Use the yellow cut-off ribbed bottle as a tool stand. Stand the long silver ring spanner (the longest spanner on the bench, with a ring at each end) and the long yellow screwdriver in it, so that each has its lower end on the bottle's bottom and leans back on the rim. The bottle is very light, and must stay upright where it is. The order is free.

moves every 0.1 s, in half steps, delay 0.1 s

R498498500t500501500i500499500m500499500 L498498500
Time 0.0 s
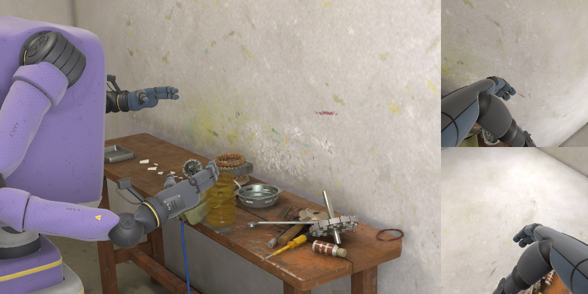C515 R477617626523484596594479474083t517489604i526592607m507592607e376608589 L448605785558498419419502442083t517511604i526408607m507408607e339626774

R503500508494498498500t500511501i500488500m500488500
R510502523486496493500
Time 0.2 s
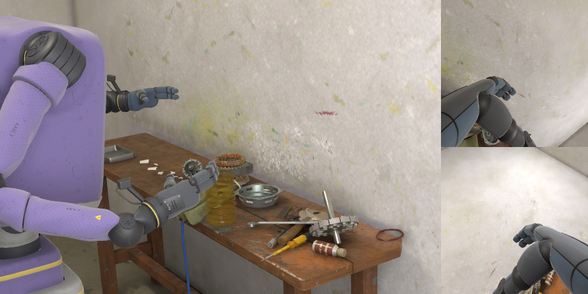C515 R477617626523485596594478474083t517490604i526591607m507591607e376608589 L447605785558498419419502441083t517511604i526408607m507408607e339626774

R517504537481492489500t500515501i500489500m500489500
R523506548473490486500t500513500i500489500m500489500
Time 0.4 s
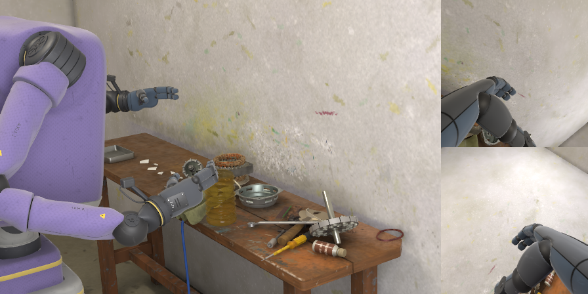C515 R479618630520492598594472479064t517501605i526580607m507580607e380609588 L447605785558498419419502441083t517511604i526408607m507408607e339626774

R526508554469490486500t500513500i500488500m500488500
R528508556469490484500t500512500i500488500m500488500
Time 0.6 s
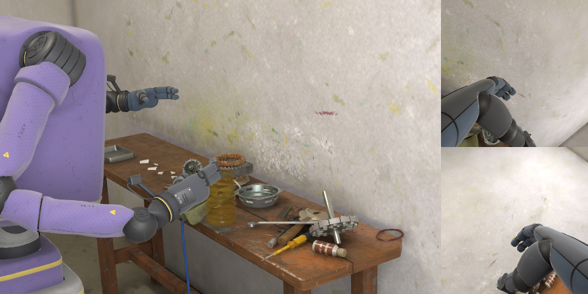C515 R481619635517499599593467484053t517507606i526576607m507576607e382609587 L448605785558498419419502441083t517511604i526408607m507408607e339626774

R526506556469490484500t500505500i500493500m500493500
R526508556469490484500t500503500i500495500m500495500
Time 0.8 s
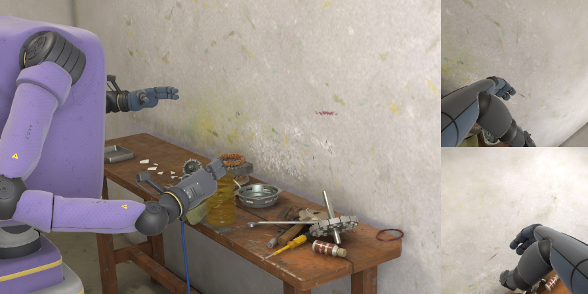C515 R485621642512512598591458494038t517514606i526567607m507567607e390610585 L448605785558498419419502441083t517511604i526408607m507408607e339626774

R526508556469490484500t500502500i500496500m500496500e555504488
R526508556469490486500t500499500i500499500m500499500e559500488
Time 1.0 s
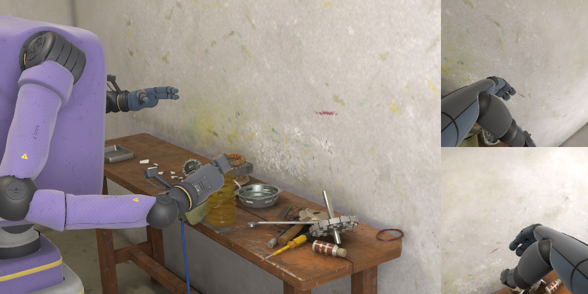C515 R487622647510520597589454500036t517515606i526566607m507566607e393610584 L448605785558498419419502441083t517511604i526408607m507408607e339626774

R526506556469490486500t501509499i500492498m500495499
R524506556469490484500t500501500i500499500m500499500
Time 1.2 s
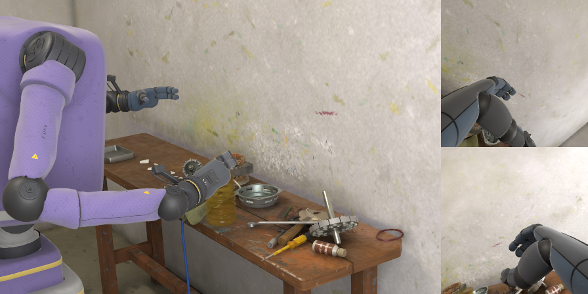C515 R490623653508531595586450509034t517515606i526564607m507564607e399611583 L448605785559498419419502441083t517511604i526408607m507408607e339626774

R524508556469488484500t500510498i500492498m500496499
R526506558469488484500t499498500i500502500m500502500
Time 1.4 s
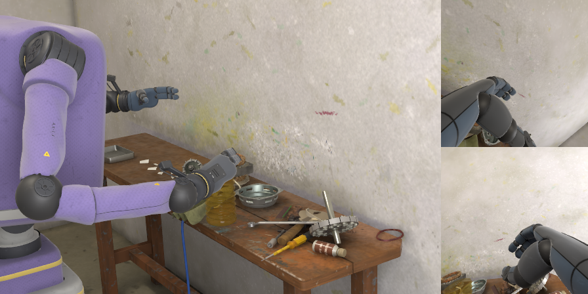C515 R492625659506541591582446519028t517519605i526562606m507562606e406610582 L448605785558498419419502441083t517511604i526408607m507408607e338626774

R526506560469490484500
R524506560469490486500
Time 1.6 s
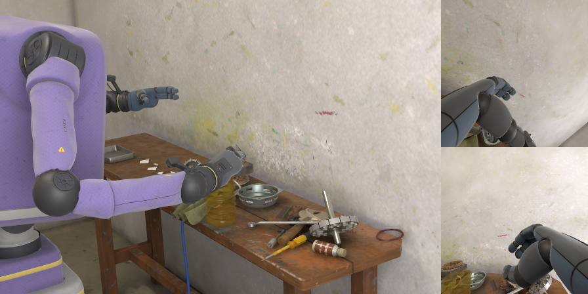C515 R495626665505551586578444529025t517520605i526561606m507561606e415607580 L448605785559498419419502441083t517511604i526408607m507408607e338626774

R524508560469490486500
R524508558469490484500
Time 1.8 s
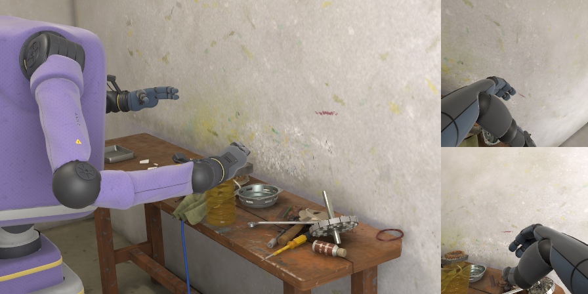C515 R498628672505560580573444538030t516518605i526563606m507563606e425604578 L448605785559498419419502441083t517511604i526408607m507408607e338626774

R521506550473490486500
R515502537481492491500
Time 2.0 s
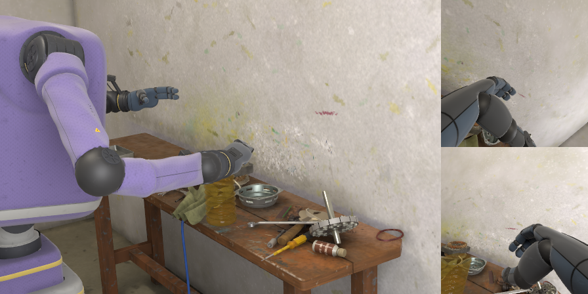C515 R502629679506570571567445549031t516517605i526563606m507563606e441595579 L448605785559498419419502441083t517511604i526408607m507408607e338626774

R510502529485494491500
R508502529487496491500
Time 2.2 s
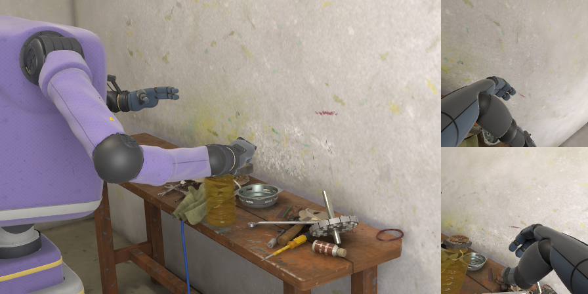C515 R503630681506573568565445553031t516517605i526563606m507563606e445592579 L448605785559498419419502441083t517511604i526408607m507408607e338626774

R510502529486496493500
R510502527486496493500
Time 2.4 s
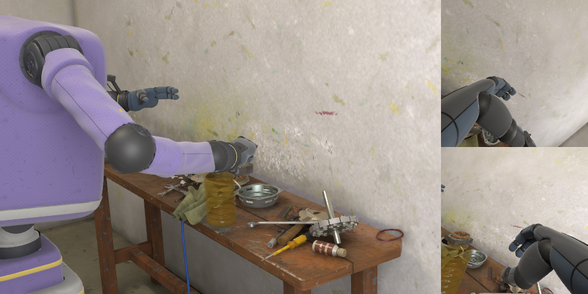C515 R504630684508576565562446556031t516517605i526563606m507563606e451588581 L448605785559498419419502441083t517511604i526408607m507408607e338626774

R508502523486496493500
R506502523486494495500
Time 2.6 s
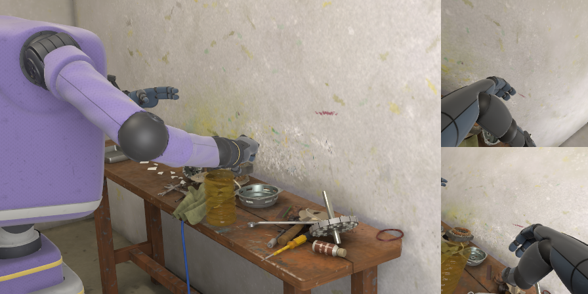C515 R505631687509579561560447560031t516517605i526563606m507563606e457583583 L448605785559498419419502441083t517511604i526408607m507408607e338626774

R506502523486494495500
R508504527484496493500
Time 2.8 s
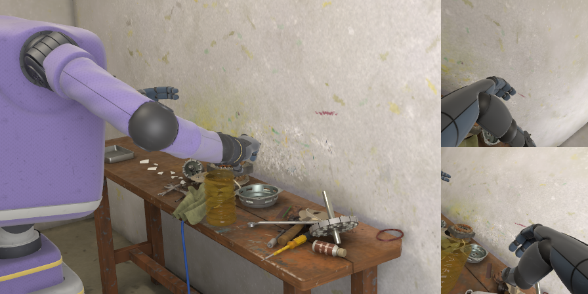C515 R507632689509582557558449564031t516517605i526563606m507563606e462579586 L448605785559498419419502441083t517511604i526408607m507408607e338626774

R510504533483494491500
R513504537483494491500e541478545
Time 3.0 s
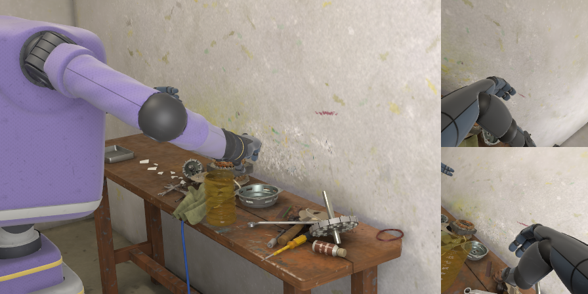C515 R508632692511585552555451568031t516517605i526563606m507563606e466576589 L448605785559498419419502441083t517511604i526408607m507408607e338626774

R515506541479492488500e541478551
R517510549475490486500e549470570
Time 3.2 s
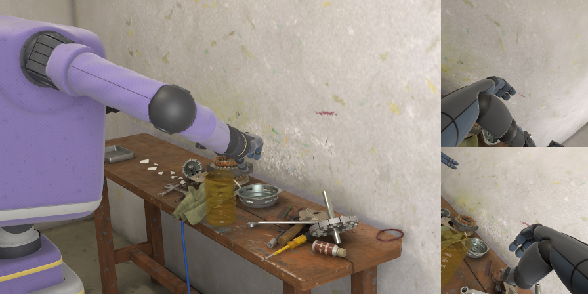C515 R510633696512588547552454572031t516517605i526563606m507563606e471573594 L448605785559498419419502441083t517511604i526408607m507408607e338626774

R520508558471490486500e552458584
R520508556471490486500e548454592
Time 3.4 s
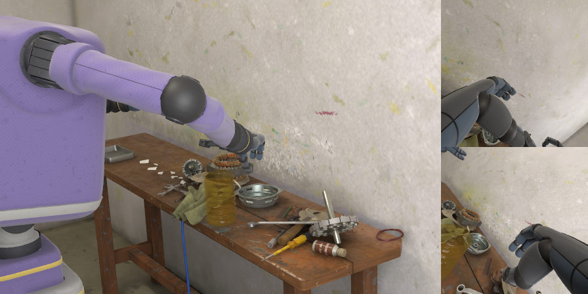C515 R512635701515591539547459578031t516517605i526563606m507563606e476570601 L448605785559498419419502441083t517511604i526408607m507408607e338626774

R519506549473492486500e538456587
R513506537479494488500e525466570
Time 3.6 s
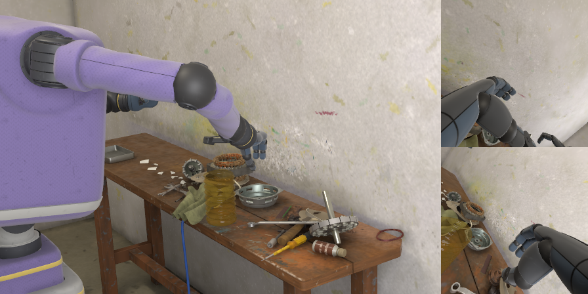C515 R515636708520594527541467585031t516517605i526563606m507563606e483563614 L448605785559498419419502441083t517511604i526408607m507408607e338626774

R508502525486496493500
R503498512494498496500
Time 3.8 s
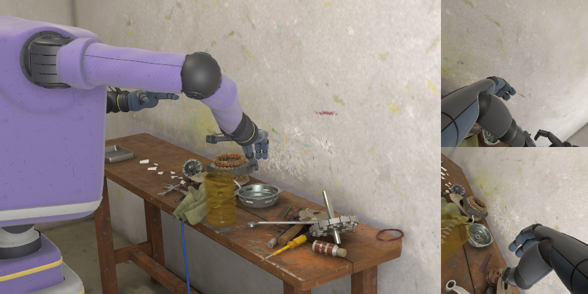C515 R516637710522595523539470587031t516517605i526563606m507563606e484562618 L448605785558498419419502441083t517511604i526408607m507408607e338626774

hold
hold
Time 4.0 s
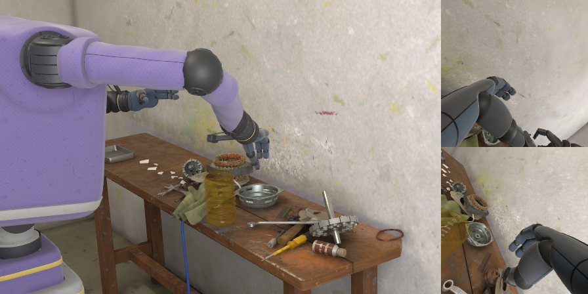C515 R517637711523595522538471588031t516517605i526563606m507563606e484560620 L448605785558498419419502441083t517511604i526408607m507408607e338626774

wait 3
R496494498
hold
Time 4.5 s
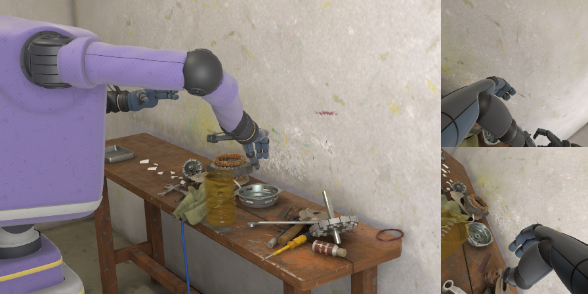C515 R517637711523595522538471588031t516517605i526563606m507563606e484561620 L447605785559498419419502441083t517511604i526408607m507408607e338626774

hold
hold
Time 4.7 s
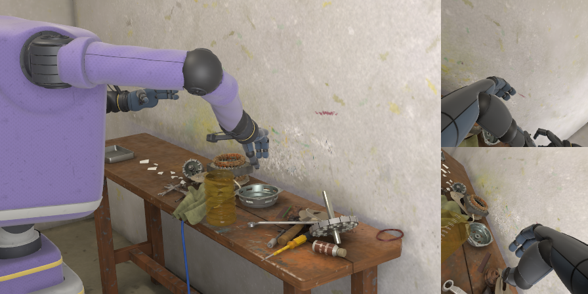C515 R517637711523595522538470588031t516517605i526563606m507563606e484560620 L448605785558498419419502441083t517511604i526408607m507408607e338626774

R498502500 L498500500
R498512500e500530496 L498512500e504514502
R498528500498500502500e501560488 L498530500e504530504
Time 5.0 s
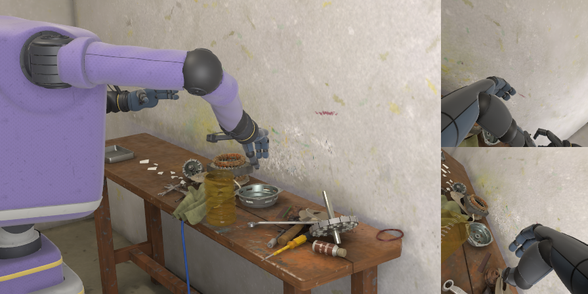C515 R517637711523595522538471588031t516517605i526563606m507563606e484561620 L448605785558498419419502442083t517511604i526408607m507408607e338626774

R498546498e501580484 L500544500e502542502
R500552498e497588484 L500550500e502544500
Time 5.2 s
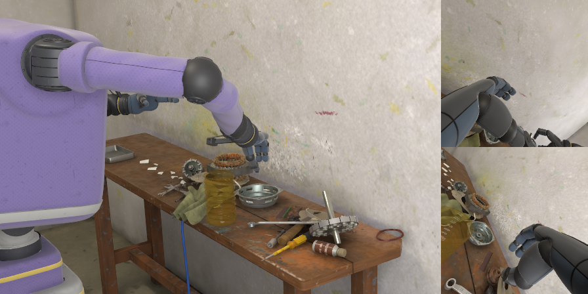C515 R516640711522595521538471588031t516517605i526563606m507563606e484567619 L447609785558498419419502442083t517511604i526408607m507408607e338629774

R498546498e499580488 L498546500500500500500e502544502
R500540498e501570488 L498540500e502542504
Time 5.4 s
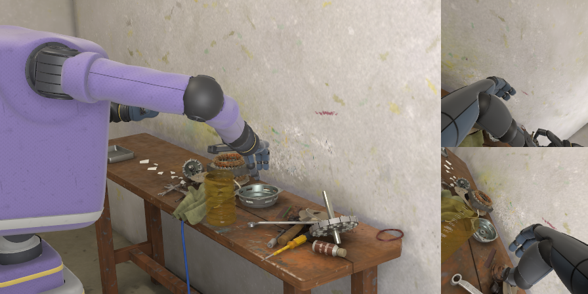C515 R516646711522595521538472588031t516517605i526563606m507563606e484576617 L448615785559498419419502441083t517511604i526408607m507408607e338634774

R500536500e501568490 L498536500e502542506
R498536500e499570490 L498536500e502542506
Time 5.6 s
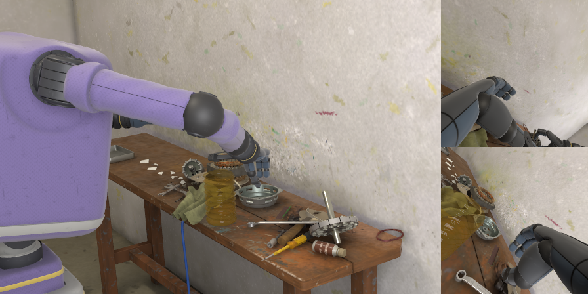C515 R517651711522595521538472588031t516517605i526563606m507563606e484584615 L448620785559499419419502441083t517511604i526408607m507408607e338638775

R498534500e497572490 L496534500e500542506
R498528500502500498500e497572488 L496528500e499540510
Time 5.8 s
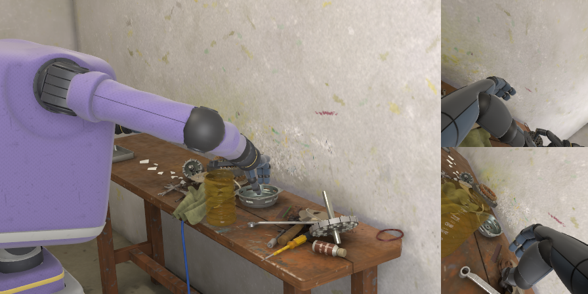C515 R517655711522595521538472588031t516517605i526563606m507563606e484591614 L448624785558499419419502442083t517511604i526408607m507408607e338643775

R498512498e495558488 L496512498e499530512
R498498498e494534494 Le501512508
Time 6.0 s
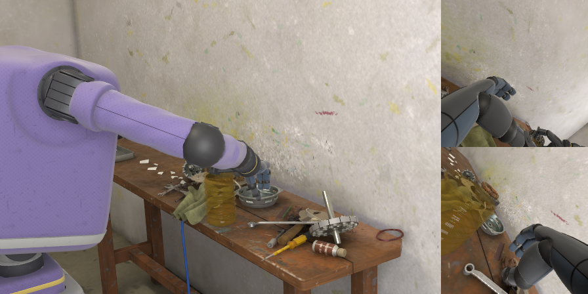C515 R517659711522595521538471588031t516517605i526563606m507563606e483599612 L448627785558499419419502442083t517511604i526408607m507408607e337647776

hold
hold
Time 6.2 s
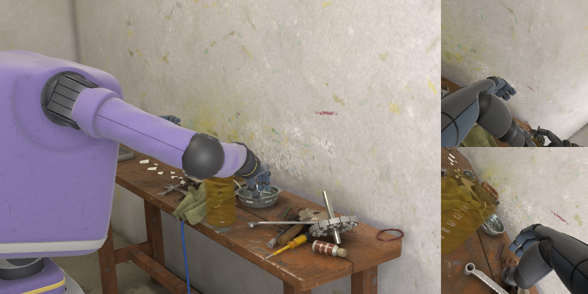C515 R517659711522595522538471588031t516517605i526563606m507563606e483603611 L448628785558499419419502442083t517511604i526408607m507408607e337649777

hold
R498504500498500500500
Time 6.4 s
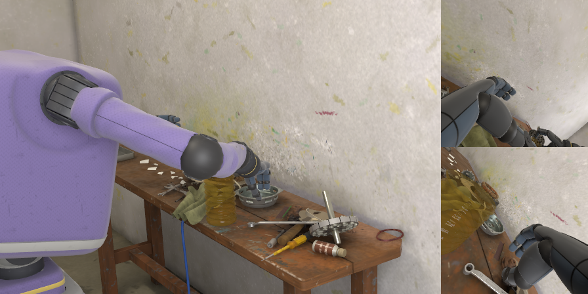C515 R516659711523595522538471588031t516517605i526563606m507563606e482603611 L447627785558499419419502442083t517511604i526408607m507408607e337649777

R500522502492500503500
R502542504485502507500
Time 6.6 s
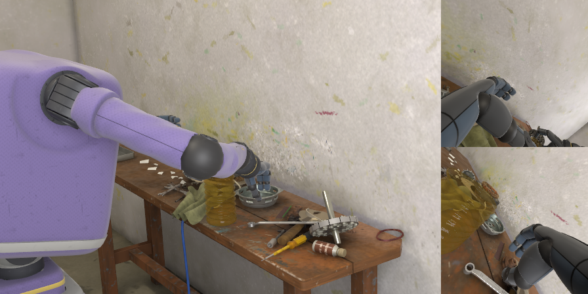C515 R516659711522595521538471588031t516517605i526563606m507563606e483603611 L447628785558498419419502442083t517511604i526408607m507408607e337649777

R502556504481504509500
R502560502479504509500
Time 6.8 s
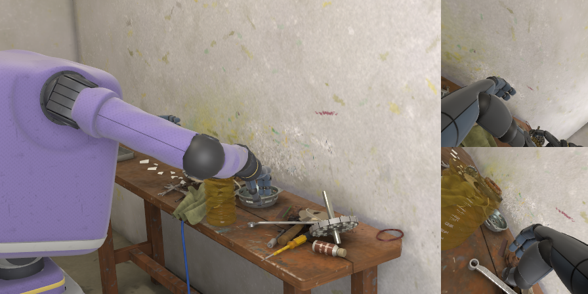C515 R517664711520597516539477589031t516517605i526563606m507563606e483604614 L447628785558498419419502442083t517511604i526408607m507408607e337649777

R502552502483502509500
R502540502488502505500 L498496500
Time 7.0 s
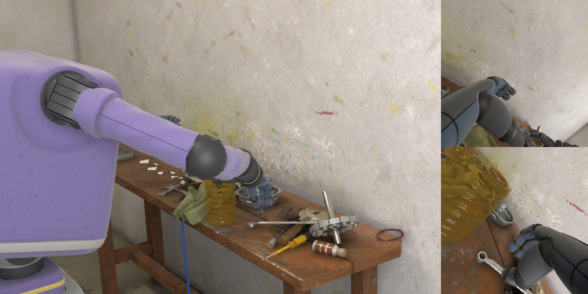C515 R517671711517598508541485590031t516517605i526563606m507563606e484605618 L447628785558499419419502442083t517511604i526408607m507408607e337649777

R500530502
R498528500
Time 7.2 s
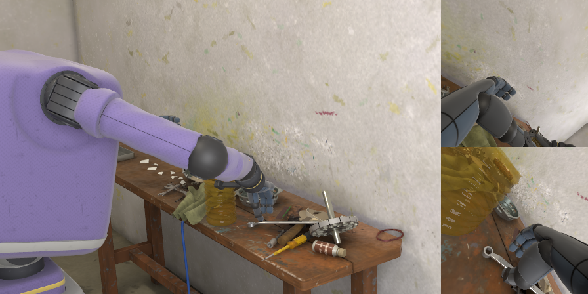C515 R518675712515599504542490590031t516517605i526563606m507563606e485606621 L447628785558498419419502442083t517511604i526408607m507408607e337649777

R498528498500500500500
R498526500
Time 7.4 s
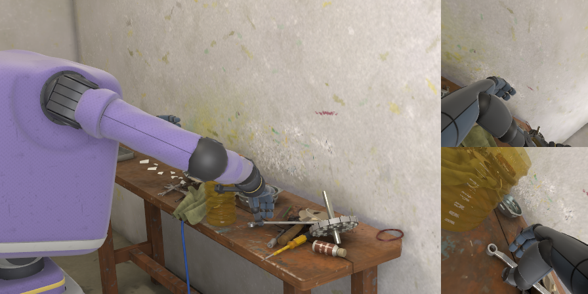C515 R518679712515599503542491590031t516517605i526563606m507563606e484608622 L447628785558498419419502442083t517511604i526408607m507408607e337649777

R498514500
Rt501500500
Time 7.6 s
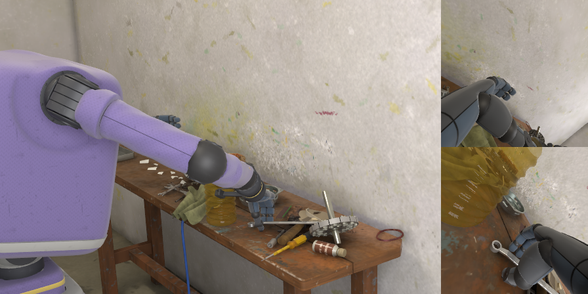C515 R518681712515599503542491590031t516517605i526563606m507563606e484609623 L447628785558498419419502442083t517511604i526408607m507408607e337649777

hold
hold
R498500498t501505500i500496500m500496500
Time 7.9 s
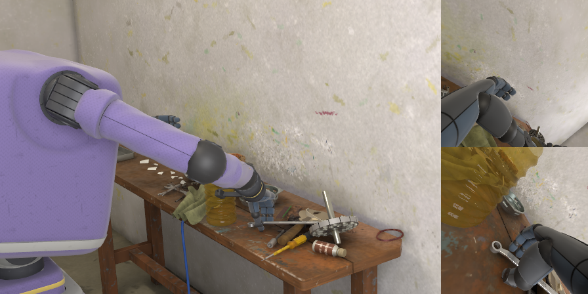C515 R518681712515599503542491590031t516516605i526563606m507563606e484609624 L447628785558498419419502442083t517511604i526408607m507408607e337649777

R498494498
R498492498500500500500i500496500m500496500
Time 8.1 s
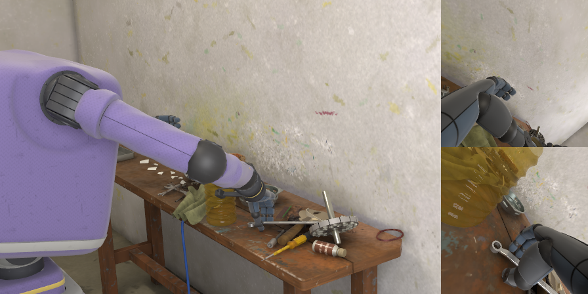C515 R518681712515599502542492590028t516518605i526562606m507562606e484609624 L447628785558498419419502442083t517511604i526408607m507408607e337649777

Rt501503500i500496500m500496500
Rt500503500i500496500m500496500
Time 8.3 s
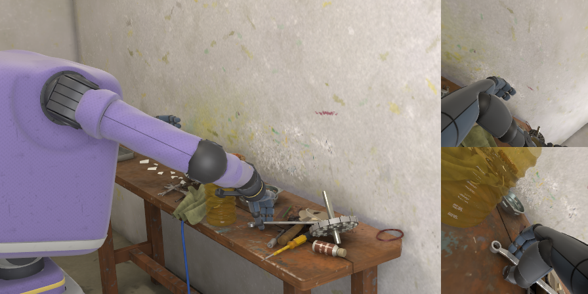C515 R518681712514599502542492590023t517521605i526559606m507559606e484609623 L448628785558498419419502442083t517511604i526408607m507408607e337649777

Ri500496500m500496500
Rt500503500i500496500m500496500
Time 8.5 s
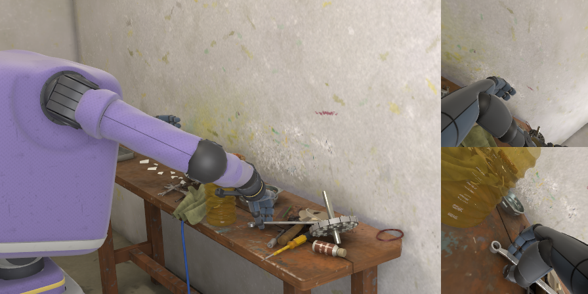C515 R518681712514599502542492590019t517522605i526557606m507557606e484609623 L447628785558498419419502442083t517511604i526408607m507408607e337649777

Rt500503500i500496500m500496500
Rt500503500i500496500m500496500
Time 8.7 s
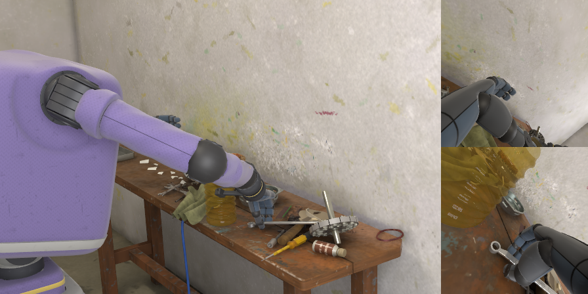C515 R518681712515599502542492590014t517524605i526554606m507554606e484609623 L447628785558498419419502442083t517511604i526408607m507408607e337649777

Rt500503500i500496500m500496500
Rt500503500i500496500m500496500
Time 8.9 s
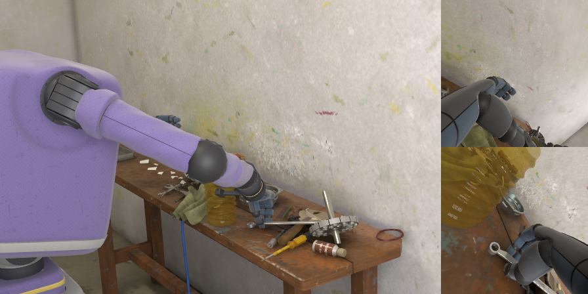C515 R518681712515599502542492590012t517525605i526552606m507552606e484609623 L447628785558498419419502442083t517511604i526408607m507408607e337649777

Rt500499500i500496500m500501500
Rt501506498i500496498m500498499
Rt502520493i500488494m500494497
Rt504531486i500480489m500489495
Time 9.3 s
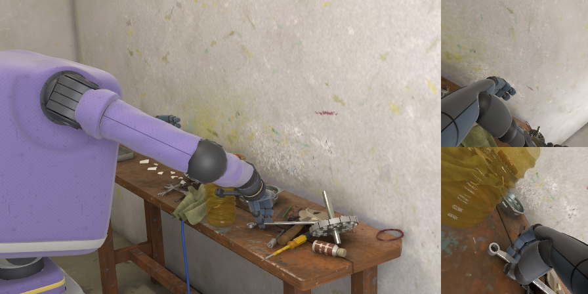C515 R518681712514599502542492590008t517527605i526550606m507550606e484609623 L447628785558498419419502442083t517511604i526408607m507408607e337649777

R498498500t504533483i500479487m500488494
R498494500502500502500t504532484i500478487m500487494
R498480500505500508500
